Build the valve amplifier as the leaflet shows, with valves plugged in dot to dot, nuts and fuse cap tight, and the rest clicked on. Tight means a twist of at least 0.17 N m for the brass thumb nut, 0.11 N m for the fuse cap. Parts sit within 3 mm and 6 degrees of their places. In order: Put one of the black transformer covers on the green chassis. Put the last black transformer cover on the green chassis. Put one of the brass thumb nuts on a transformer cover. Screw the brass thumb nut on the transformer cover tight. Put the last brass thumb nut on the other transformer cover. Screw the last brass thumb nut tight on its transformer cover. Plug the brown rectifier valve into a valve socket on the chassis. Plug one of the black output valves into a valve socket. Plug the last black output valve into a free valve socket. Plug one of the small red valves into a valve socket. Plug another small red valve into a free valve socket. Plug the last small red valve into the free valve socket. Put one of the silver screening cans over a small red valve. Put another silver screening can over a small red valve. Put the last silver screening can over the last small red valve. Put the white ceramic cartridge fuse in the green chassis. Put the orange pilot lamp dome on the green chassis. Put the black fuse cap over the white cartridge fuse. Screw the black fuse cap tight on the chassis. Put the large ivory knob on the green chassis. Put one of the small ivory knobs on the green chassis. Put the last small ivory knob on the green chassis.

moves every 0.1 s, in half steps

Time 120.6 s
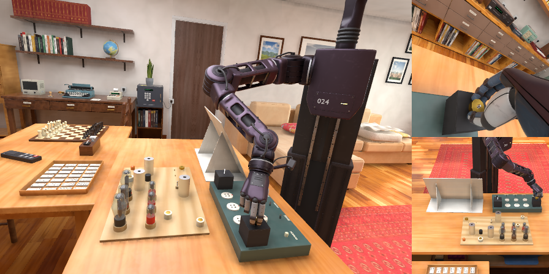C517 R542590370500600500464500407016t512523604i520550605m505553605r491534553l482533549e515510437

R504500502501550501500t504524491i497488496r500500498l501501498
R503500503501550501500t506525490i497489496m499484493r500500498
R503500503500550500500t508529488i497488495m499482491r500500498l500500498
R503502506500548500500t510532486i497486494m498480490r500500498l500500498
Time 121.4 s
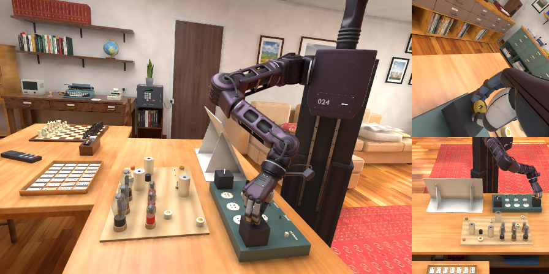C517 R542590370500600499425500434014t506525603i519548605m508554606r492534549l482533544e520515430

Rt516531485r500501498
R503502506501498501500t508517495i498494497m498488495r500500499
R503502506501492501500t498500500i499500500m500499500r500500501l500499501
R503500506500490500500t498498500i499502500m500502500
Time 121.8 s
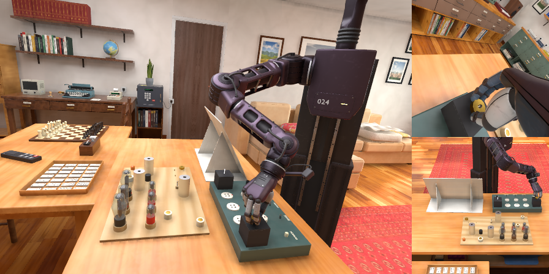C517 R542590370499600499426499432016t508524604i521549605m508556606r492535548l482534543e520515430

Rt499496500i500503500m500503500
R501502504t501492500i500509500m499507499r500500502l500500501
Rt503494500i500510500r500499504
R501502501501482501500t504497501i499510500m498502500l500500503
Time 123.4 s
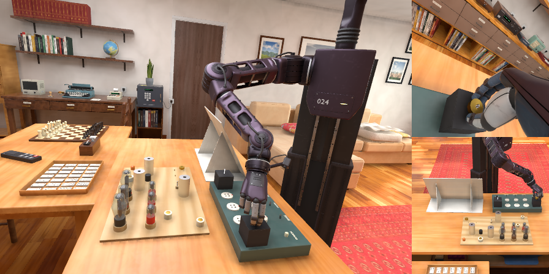C517 R541590370500600500476500403019t512520605i520552606m505552605r492534555l482533550e514508438

R506502503500550500500t503526491i498489496m499486495
R506502503500550500500m499486494r500500497l501500498
R506502503501550501500t506527489i498489495m499484492l501500498e512512481
R504502504501550501500t507525491i498490496r500500498
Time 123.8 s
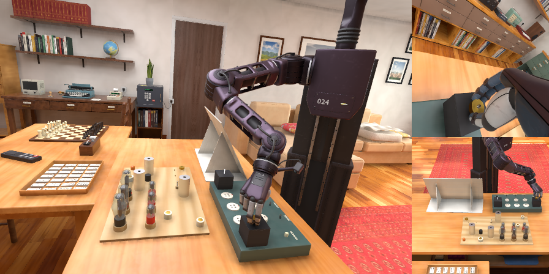C517 R542590370500600499445500417016t509523604i520550605m505553606r492534552l483533547e517512434

R504502504501550501500t508527489i498489495m499481490r500500498l500500498
R503502506500540500500t509530487i498488495m500480489r500500498l500500498
R504502504500522500500t510531486i497487495m498479489r500500498
Rt511531486m494478489r500500498l500500498
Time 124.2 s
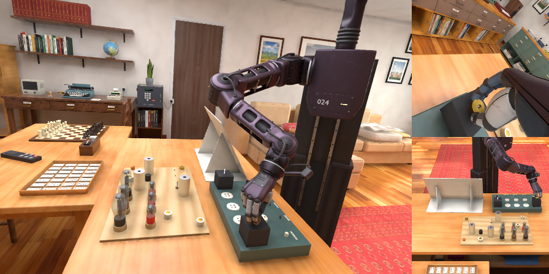C517 R542590370500600499425499434015t507524604i520550604m509554606r492533550l482533545e520515430

Rt513531486m495477488r500501498
hold
Rt511524491i498491496m499482491l500501499
R503500506500494500500t503508498i499496498m501493497l500501500
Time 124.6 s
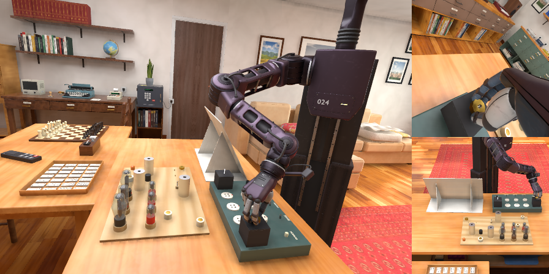C517 R542590370500600499425499434014t507525604i520550605m503553606r492534548l482533544e520515430

R503500506500490500500t499499500i500501500m501502500r500499501l500500501
Rt499496500i500502500m501504500
R501502504503496500500t500495500i499504500m501505500
Rt503493500i500508500m501507499r500500502l500500501
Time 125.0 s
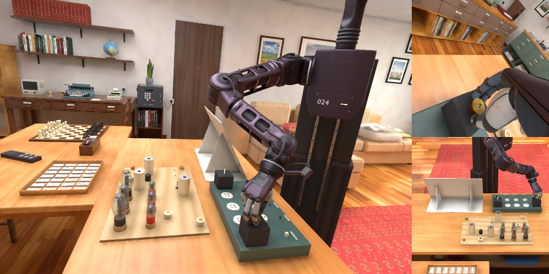C517 R542590370500600499428500431022t506521604i520554605m505558606r492533549l482534545e519515431

R501502501501494501500t504496501i499508500m501506499r500501504l500500503
R503500500500468500500t504498501i500506500m501504499e482480522
R503500500500436500500t504506500i500496500m500495499r499500505l500499504
R501500501500412500500i500496500m499495500e469460543
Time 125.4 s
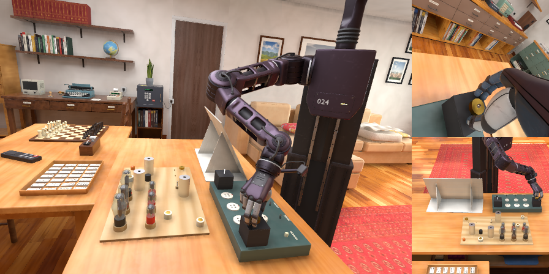C517 R542590370500600500444500417031t511518604i520561605m506562605r492534554l482533548e517512434

R501500501500408500500t501506500i500495500m499495500r500500502
R501500501499438499500t500499500i500495500m500496500
R503500500m500495500
R504500502500494500500i500495500m500495500
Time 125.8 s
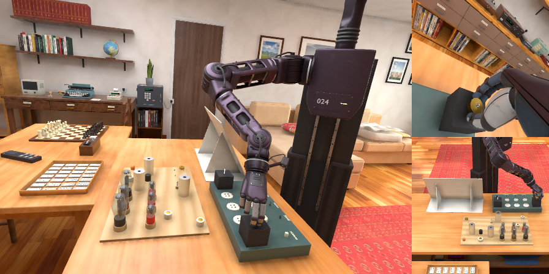C517 R541590370500600500484500401022t513520604i520554605m505555605r492534555l482533550e514507438

Ri500495500m500495500
Ri500499500m500495500
R506502503500504500500i500498499m500499500
R506502503500520500500t501513497i499493497m500495497r500500499
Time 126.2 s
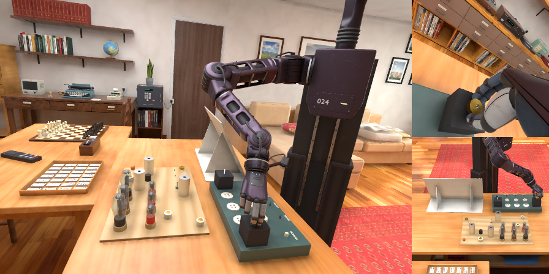C517 R541590370500600500484500401020t512519604i520553606m505552606r492534555l482533550e514507438

R506502503500538500500t502524492i498487495m499490494r500500497l501500498
R506502503500548500500t504531487i497483493m499485492e507516490
R506502503500550500500t506531487r500500498
R506502503501550501500m499484492r500500498l501500498
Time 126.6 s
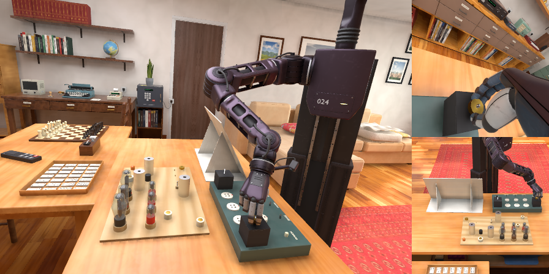C517 R541590370500600499460500408015t508523603i521550605m505552605r492534553l482533548e516511436

R506500503501550501500t511529488r500500498
R506500503501552501500r500500498l500500498e515512478
R506500503500548500500t514529488i495484494r500500498l500500498
R507500502500530500500
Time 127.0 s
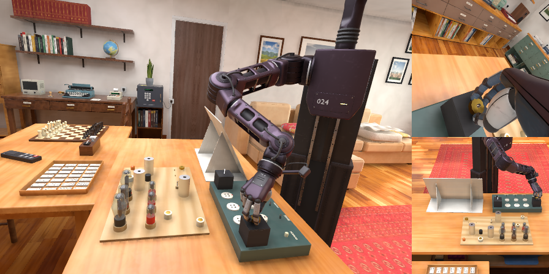C517 R542590370500600500431500427012t505525603i522550605m502550604r492534551l483533546e519514431

Rt515528487i496483492r500500498l500501498
R501502504501504501500
hold
Rt511527487r499501499l500501499
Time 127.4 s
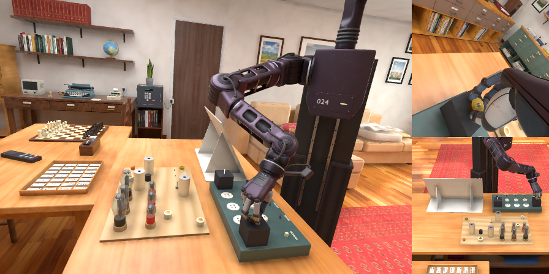C517 R542590371500600500425500434012t510525603i525548604m502551605r492534548l482534544e520515430

R506500500500498500500t505515495i494491496m502491496r500501500
R506500500500492500500t499500500i499500500m500501500r500500501l500500501
R504502502500490500500t500498500i500502500m499502500r500499501l500499501
R504502502t501496500i501504500m499504500
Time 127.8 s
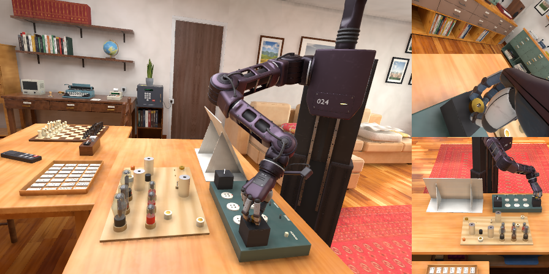C517 R542590371500600500427500431016t509523603i525550605m502553605r492534549l482534544e520515431

R504502502500498500500t502493500i501511500m500508500r500500501l500500501
Rt502493501i499512500m502508500r500500503l500499503
R501500501500482500500t502497501i497507500m503504500
R501500501500450500500i496502500l500500501e476476530
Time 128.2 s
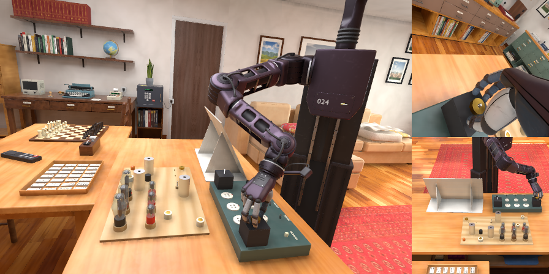C517 R542590370500600500431500428032t511517604i524561605m503561605r492533551l482533547e519515432

R501500501500422500500t501506500i496495500m502496500r500500504l501500504
R503500503500408500500t501506500i498496500e471460542
R503500503499422501500i499496500m501496500
R501500501499456501500t500499500i500497500m500496500
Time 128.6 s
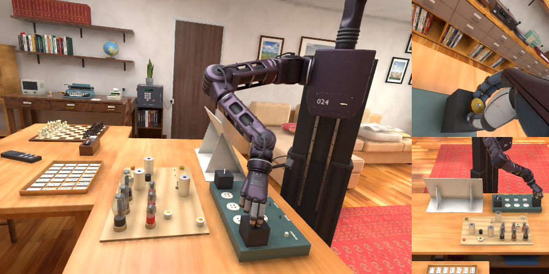C517 R542590370500600500479500402024t513521604i520557605m505557605r492533555l483533550e514508438

R503500500i500497500m500496500
Ri500497500m500495500
Ri500497500m500495500
Ri500497500m500495500
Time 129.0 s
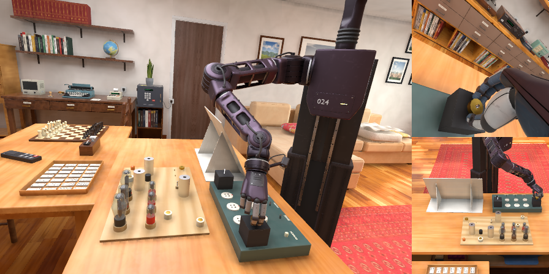C517 R541590370499600499485499401021t512519604i520553605m505552605r492533555l483533550e514507439

R506502503501512499500i500496501m500501500
R506502503501530499500t500501500i500501500m500499499
R507502504500544500500t501514497i499495498m500493497r500501499l500500499e506512492
R506502503500550500500t503526492i498489495m499486494r500500498l500500498
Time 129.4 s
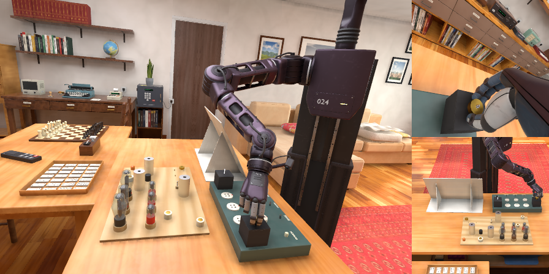C517 R541590370500600500468500405019t512521604i520552605m506553606r492534555l482533550e515509437

R506502503500550500500t504532487i497485494m499482491r500500497
R506502503500550500500t503523492i498490496m499485493l501500498
R506502503501550501500t504521493i498492497r500500498l501500498
R506502503501550501500t506524491i498491497m495483492r500500498
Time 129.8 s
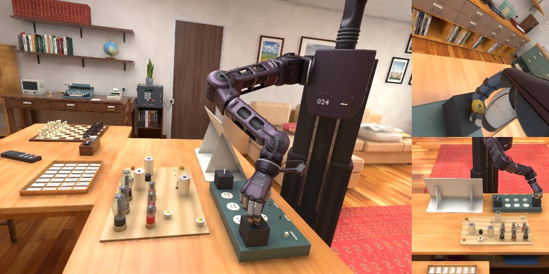C517 R542590370500600499438500422016t508523604i520550604m507553606r492534552l483533548e518514433

R504502504501540501500t509527489i498490496m497481490r500500498l500500498e512508483
Rt511529488i498489496m498479489r500500498l500500498
Ri497489495r500500498l500500498
R503500503500502500500i497488495r500500498
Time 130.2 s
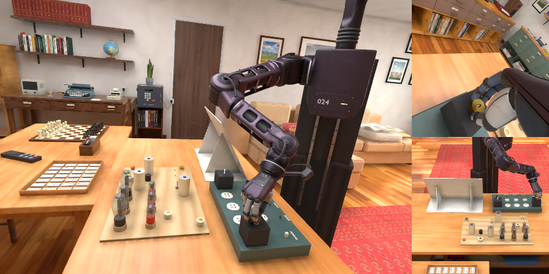C517 R542590370500600500425500434014t508525603i521550604m505553606r492533550l483533545e520515430

Rt511528487l500501499
R506502503
Rt508522492i497490496m498484493r500501499
R506502500500494500500t502507498i498497499m499494498r500501500
R506502500500488500500t499499500i499501500m500501500r500500501l500499500
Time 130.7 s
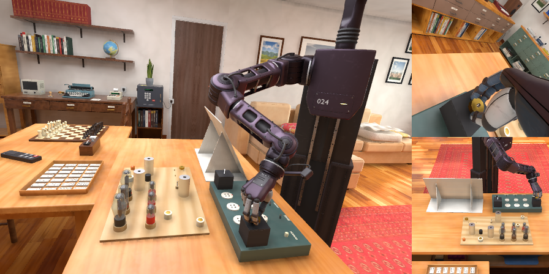C517 R542590370500600500425500434015t509524603i522551605m506553606r492534548l482534544e520515430

Rt500497500i500503500m501503500
Rt501495500i500505500m501504499r500499500
Rt503493500i499509500m500507499r500500502l500500501
R506500500500494500500t503496501i498508500m500507499r500500502l500501503
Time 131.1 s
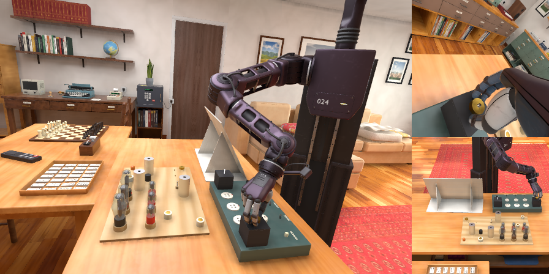C517 R542590370500600500428500431023t509520603i522555605m506558606r492533549l482533544e519515431

R504500502500468500500i498504501m499503500r499501504l500500503
R501500501500436500500t502505501i499497501m499496500r499500505l500500505e472472537
R500500503500414500500t501506500
R503500503500410500500t501506500i500494500m500495500
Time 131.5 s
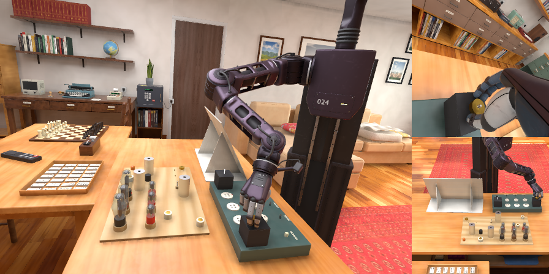C517 R542590370500600500451500413027t512520605i520559606m505560605r492534554l482533549e516511436

R503500503499438501500t500502500i500493500m500495500
R501500501499472501500t500499500i500493500m500495500
Ri500493500m500495500
Ri499499499m500495500
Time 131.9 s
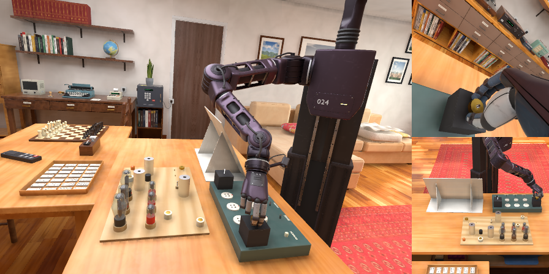C517 R542590370500600499485499401020t513520605i521552606m505554605r491533555l482533550e514508439

Rt500503500i499496499m500499500
R504502504500504500500t501516496i498491497m500495497r500500499l500500499
R506502503501520499500t502527490i497485494m499489494r500500497l501500498e503500494
R506502503501538499500t503530488i497482493m499487493
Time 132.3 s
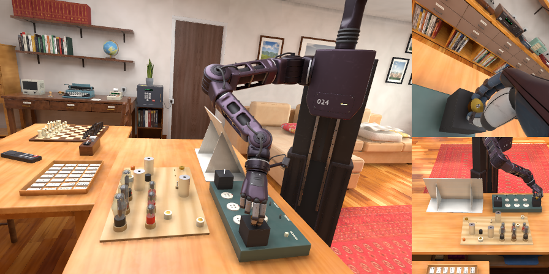C517 R542590370500600500480500402017t512522604i520552606m505552605r491534554l482533549e514509439

R504502502500548500500i497481493m499486494r500500497l501500498
R504502502500550503500t505529488i497482493m500486493l501500498
R503500503501550501500t505530487m500485493r500500498e512512481
R504500504500550500500t505529488i495486494r500500498l500500498
